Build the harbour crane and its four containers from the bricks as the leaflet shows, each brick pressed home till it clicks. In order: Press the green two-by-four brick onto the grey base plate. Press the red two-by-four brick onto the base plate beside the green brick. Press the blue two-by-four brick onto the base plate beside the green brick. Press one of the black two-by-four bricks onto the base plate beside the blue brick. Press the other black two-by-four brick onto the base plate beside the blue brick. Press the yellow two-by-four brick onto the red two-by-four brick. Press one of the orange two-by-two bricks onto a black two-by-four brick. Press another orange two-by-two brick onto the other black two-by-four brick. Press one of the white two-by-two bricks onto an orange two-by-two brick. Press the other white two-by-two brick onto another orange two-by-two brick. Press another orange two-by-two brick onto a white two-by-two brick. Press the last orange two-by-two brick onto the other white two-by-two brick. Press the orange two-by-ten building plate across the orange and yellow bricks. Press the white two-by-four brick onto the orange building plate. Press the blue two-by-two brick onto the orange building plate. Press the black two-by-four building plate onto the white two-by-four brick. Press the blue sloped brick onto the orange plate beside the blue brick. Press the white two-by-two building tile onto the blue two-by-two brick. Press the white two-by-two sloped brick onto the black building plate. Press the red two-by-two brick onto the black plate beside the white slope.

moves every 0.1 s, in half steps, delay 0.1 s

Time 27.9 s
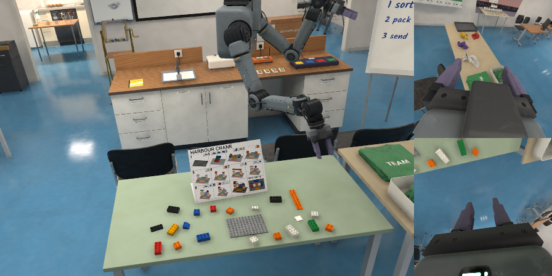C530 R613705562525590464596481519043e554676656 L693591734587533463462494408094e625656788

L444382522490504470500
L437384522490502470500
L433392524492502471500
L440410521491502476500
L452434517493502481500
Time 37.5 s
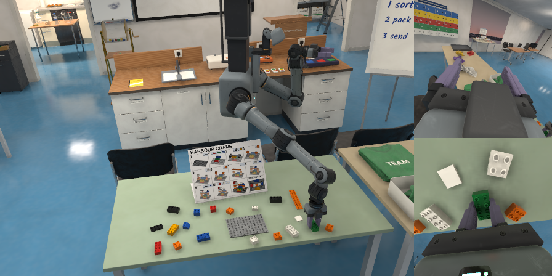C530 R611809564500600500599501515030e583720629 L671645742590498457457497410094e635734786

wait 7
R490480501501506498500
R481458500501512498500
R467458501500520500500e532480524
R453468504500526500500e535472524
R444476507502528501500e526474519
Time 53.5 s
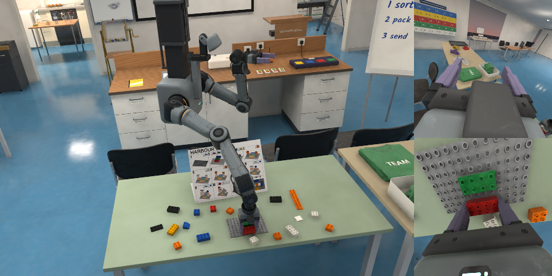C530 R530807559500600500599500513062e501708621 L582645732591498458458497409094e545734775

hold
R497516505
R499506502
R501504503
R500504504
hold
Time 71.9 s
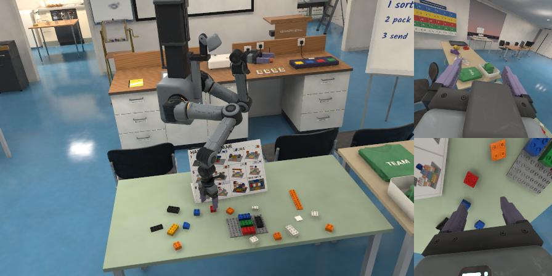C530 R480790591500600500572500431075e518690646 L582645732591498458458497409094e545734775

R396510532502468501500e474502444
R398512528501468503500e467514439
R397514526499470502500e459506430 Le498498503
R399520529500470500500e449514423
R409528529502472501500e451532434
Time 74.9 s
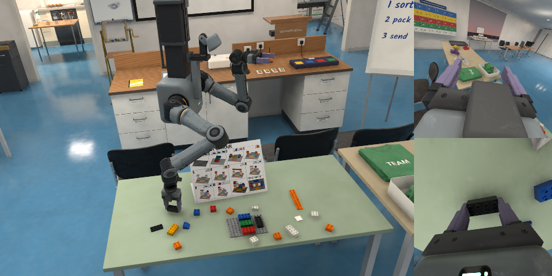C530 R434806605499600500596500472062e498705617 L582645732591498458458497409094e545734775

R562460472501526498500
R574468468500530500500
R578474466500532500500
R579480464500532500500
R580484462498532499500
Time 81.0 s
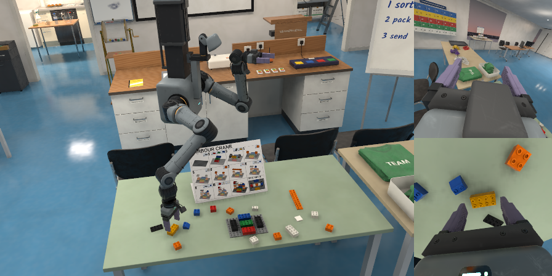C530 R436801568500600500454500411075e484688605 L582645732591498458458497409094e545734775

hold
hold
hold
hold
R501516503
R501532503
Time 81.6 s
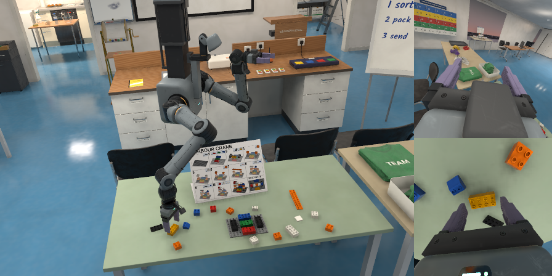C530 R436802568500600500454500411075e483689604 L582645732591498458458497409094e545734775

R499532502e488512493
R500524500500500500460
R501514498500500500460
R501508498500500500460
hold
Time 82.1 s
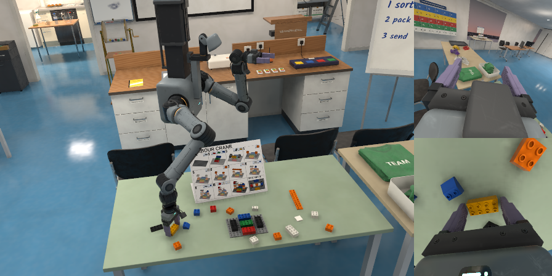C530 R436809568500600500454500411075e481692603 L582645732591498458458497409094e545734775

hold
R499498502500500500460
R500498500500500500490
R500500500500500500490
R500500500500500500490
hold
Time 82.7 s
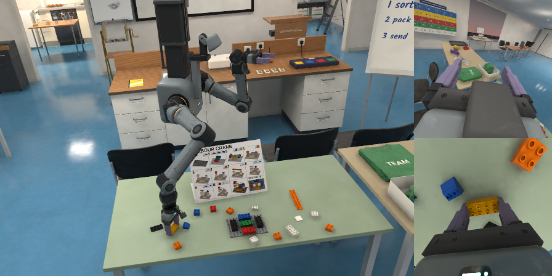C530 R436809568500600500454500411062e481692603 L582645732591498458458497409094e545734775

hold
R507478500500502500500
R515456498500504500500
R539448494500512500500
R561450493500520500500
R580456493500522500500
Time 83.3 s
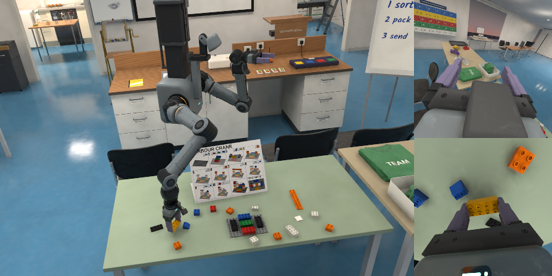C530 R440801568500600500450500413062e485687606 L582645732591498458458497409094e545734775

R589464494500526500500
R594472492500528500500
R595478491500528500500
R596482489500528500500
R598486490500528500500e516474524
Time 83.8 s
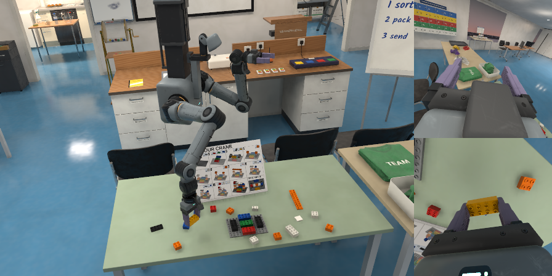C530 R464792565500600500430500429062e495676615 L582645732591498458458497409094e545734775

R597488492500528500500e512476522
R597490492500528500500e510482518
R600494491500528500500
R598498490500530500500
R598502490500530500500
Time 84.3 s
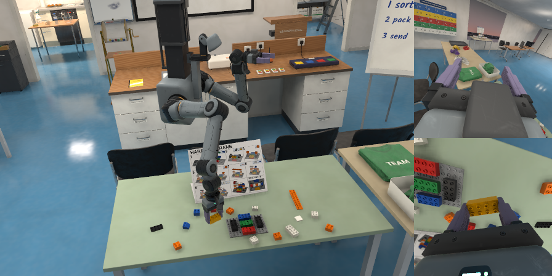C530 R492789563500600500413500450062e498670621 L582645732591498458458497409094e545734775

R598504490498528499500e515522507
R598508490498528499500e524544510
R597516492500528500500e522558506
R584524493501526498500e513562498
R570530494499522497500e504562493
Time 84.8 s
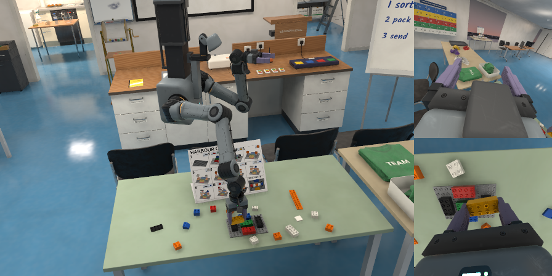C530 R519791560499600500403499476062e503679622 L582645732591498458458497409094e545734775

R545534495500514500500e497554489
R524534499500508500500e498544492
R508520498e498524496
Re497508501
hold
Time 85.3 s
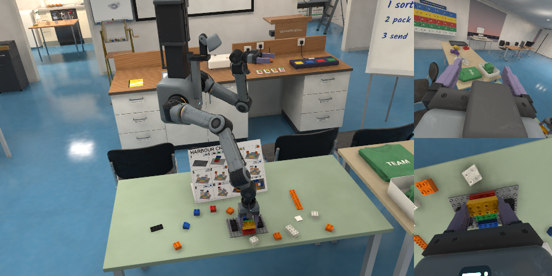C530 R530799559500600500401500488062e503692621 L582645732591498458458497409094e545734775

R500500500
R500502500
R500506500
R500512500
R501514498e498520499
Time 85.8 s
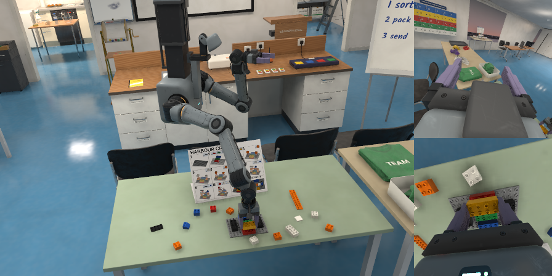C530 R530799559500600500401500488062e503693620 L582645732591498458458497409094e545734775

R501512498e500524500
R499514502
R498516503
R495520504
R493528507500500500500e502526504
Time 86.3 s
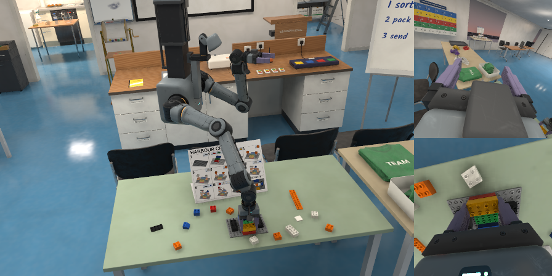C530 R530802559500600500401500488062e502697620 L582645732591498458458497409094e545734775

hold
R493528507
hold
hold
R497516505
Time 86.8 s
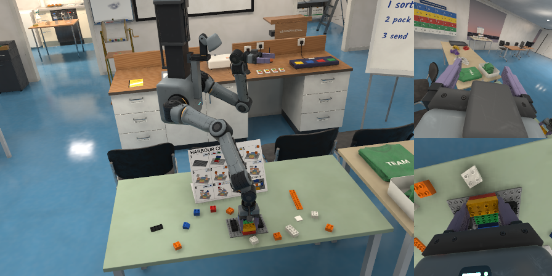C530 R530802559500600501401500488062e503698621 L582645732591498458458497409094e545734775

R499506502e499514502
R499504502e501514503
hold
R498504503
R497506505
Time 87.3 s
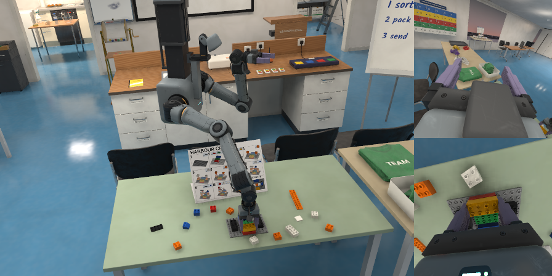C530 R530802559500600500401500488062e503700621 L582645732591498458458497409094e545734775

R498510503
R496514502
R495520504
R494526506
R494526506
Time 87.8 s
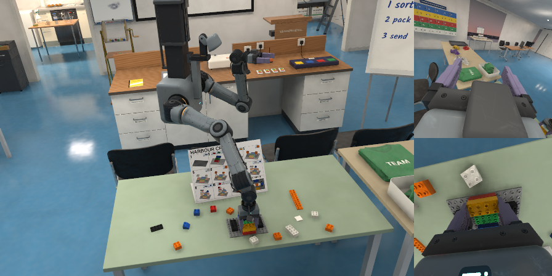C530 R530802559500600500401500488062e503700621 L582645732591498458458497409094e545734775

hold
hold
R496512502500500500510
R500502500500500500507
R500500500
hold
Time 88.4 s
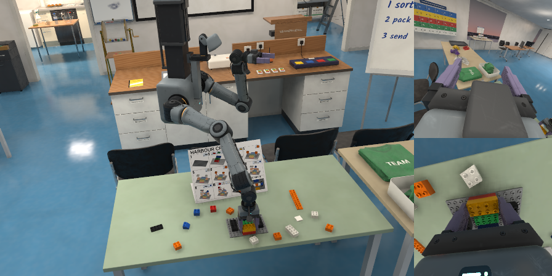C530 R530803559500600500401500488072e503700621 L582646732591498458458497409094e545734775

hold
R500496500
R500474500
R494452499500500500474
R470444491500496500500
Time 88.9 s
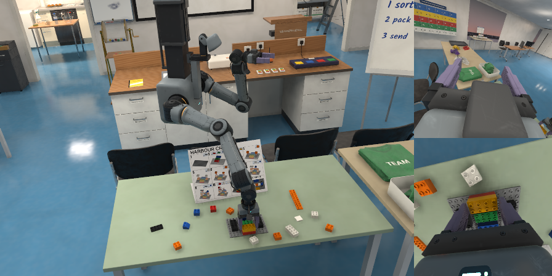C530 R530799559500600500401500488062e503698622 L582645732591498458458497409094e545734775

R440448486502492501500
R414460482502492501500
R401474481500490500500
R397486481500488500500
R397494481499488502500
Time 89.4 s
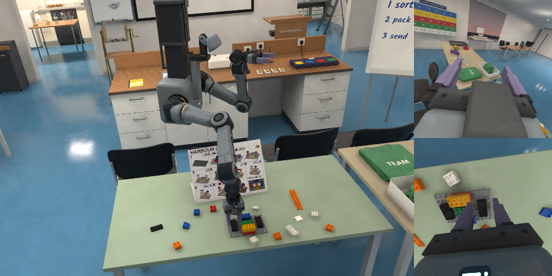C530 R510788555501600500402501480043e505689623 L582645732591498458458497409094e545734775

R393498479499488502500
R396500478500488500500
R396504478502488501500
R396508478502488501500e460498459
R395512480500490500500e455494458
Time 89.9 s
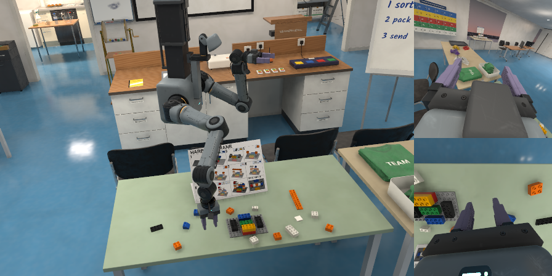C530 R481788549500600500405500468043e499691616 L582645732591498458458497409094e545734775

R395516480500490500500
R399522480500488500500
R402526479500488500500
R412534483500490500500
R427540485500492500500
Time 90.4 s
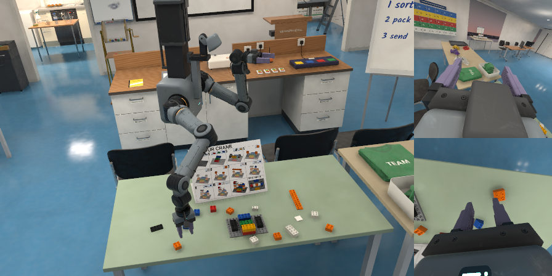C530 R452794543500600500409500458043e484695605 L582645732591498458458497409094e545734775

R451540491
R475536494498498499500
R492520497
R498506499
hold
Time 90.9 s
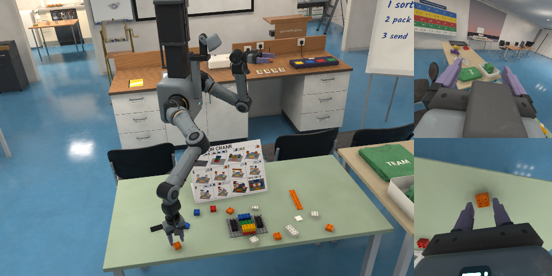C530 R443802541501600500410501455043e475701600 L582645732591498458458497409094e545734775

hold
R500516500
R500532500
R499532502
R502524501500500500460
R501514498499500502460
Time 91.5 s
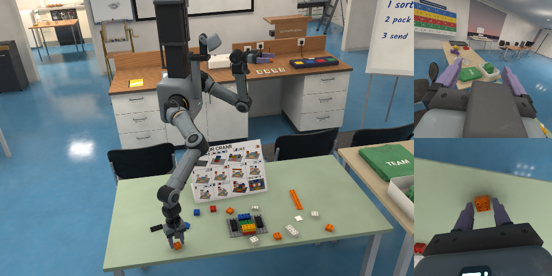C530 R443807541501600500410500456043e473704600 L582645732591498458458497409094e545734775

R501506498499500502460
R500502500
R500502500500500500469
hold
hold
hold
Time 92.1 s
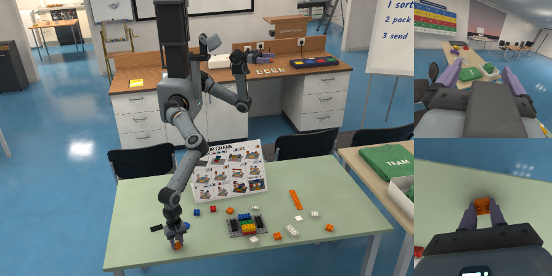C530 R443809541500600500410500456030e473706600 L582645732591498458458497409094e545734775

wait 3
R507478504
R518458509500502500500
R541450514500506500500
R563452523503508499500
R579460532503510499500
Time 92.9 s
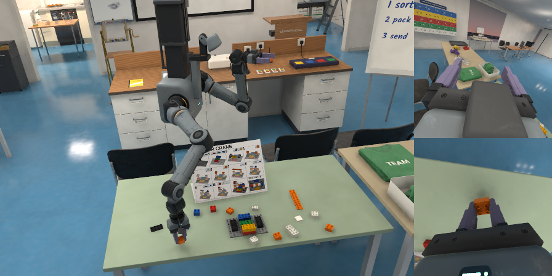C530 R449800544500600499409500458030e479701602 L582645732591498458458497409094e545734775

R584466536500512500500
R588472536500512500500
R591478535502512501500
R593482536502514501500
R592486538500514500500
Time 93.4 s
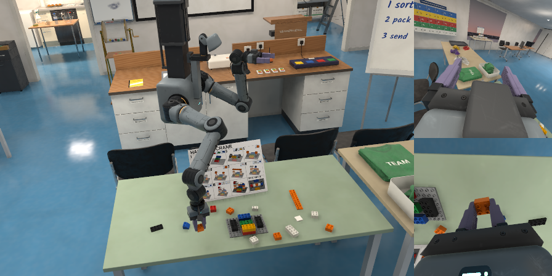C530 R474792553500600500405500469030e496691614 L582645732591498458458497409094e545734775

R592492538500512500500
R592496538500512500500
R593502536500514500500
R591510535500514500500
R582520534500510500500
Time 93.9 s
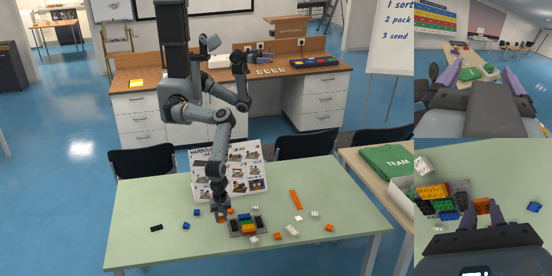C530 R499791564500600500402500482030e508686627 L582645732591498458458497409094e545734775

R568528528500508500500
R543532517500506500500
R521532508500504500500
R510520504
hold
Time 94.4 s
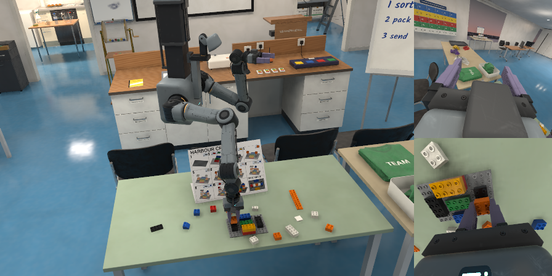C530 R513799569499600500401500488030e511689632 L582645732591498458458497409094e545734775

hold
R498500499
hold
R498506499
R498512499
R500514500
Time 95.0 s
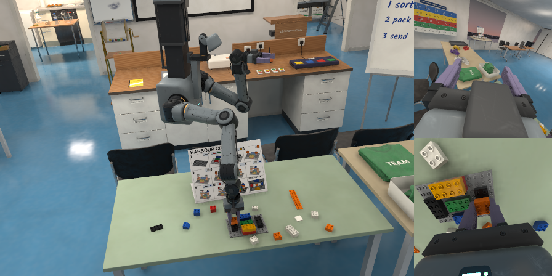C530 R513800569500600500401500488030e511690632 L582645732591498458458497409094e545734775

R500512500
R500510500
R499510502
R498514503
R497518505
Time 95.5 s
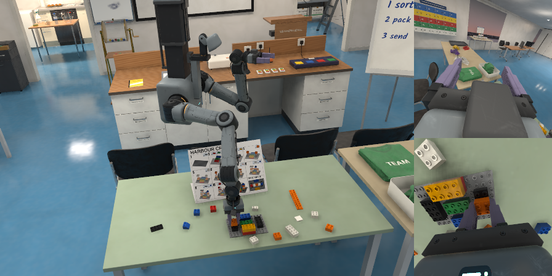C530 R513802569500600500401500488030e511692632 L582645732591498458458497409094e545734775

R497516505
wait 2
R498508503500500500510
R500502500500500500507
R500500500
hold
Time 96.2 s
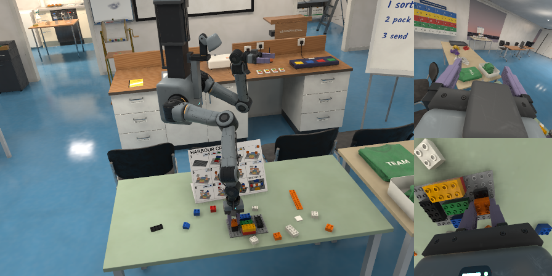C530 R513803569500600500401500488030e511693632 L582645732591498458458497409094e545734775

hold
R500496500
R500476500
R503454495500506500506
R517454468500528500500
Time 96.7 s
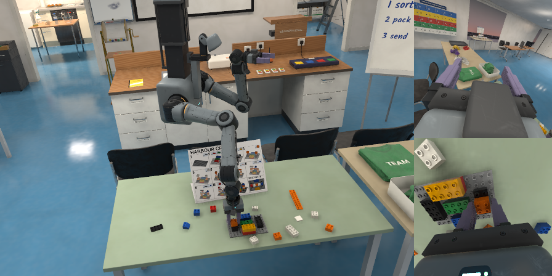C530 R513801569500600500401500488037e511691632 L582645732591498458458497409094e545734775

R532466440500552500500
R540482424500566500500
R544496421500568500500
R538512432500562500500e432550427
R529522445500550500500e433568437
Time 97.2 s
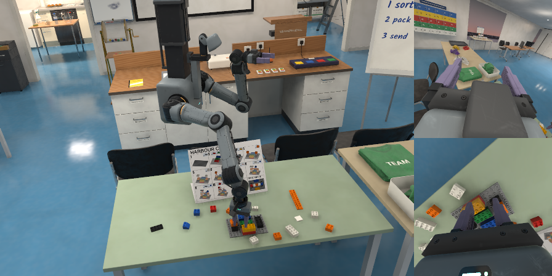C530 R521793553499600500406499535043e500689618 L582645732591498458458497409094e545734775

R516518470498528499500e460552466
Re491520492
hold
R502502501
B501500500
